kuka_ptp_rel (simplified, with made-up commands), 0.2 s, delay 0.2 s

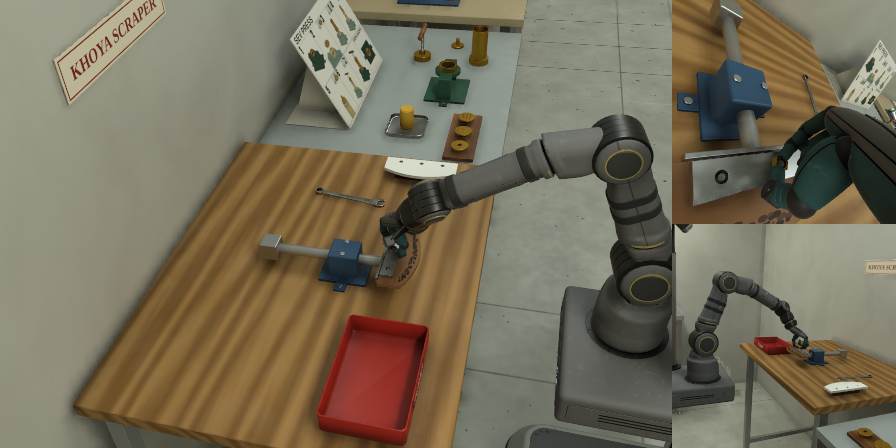R joints -8 12 2 105 -42 49 81, 514 -7 72, -1 0 -100, 68 -74 0, 3, tips 15 27 90, 15 48 91, 6 37 54. Torso joints 462. Base. Camera 272 1031 1023, 25 -73 -63, -96 -28 -6

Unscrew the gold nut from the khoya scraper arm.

PTP_REL {A1 8.71, A2 -0.28, A3 4.31, A4 0.29, A5 23.27, A6 -4.40, A7 -37.13}
GRIP(0.0)
